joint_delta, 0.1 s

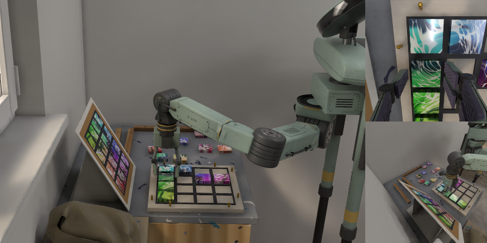R joints -59 99 80 101 79 98 47, 721 68 54, 0 0 -100, -100 0 0, 58. Torso joints 543. Base. Camera 707 1609 847, -2 -93 -37, -100 1 3

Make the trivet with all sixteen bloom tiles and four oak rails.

R541513496490487503456500 B500500500
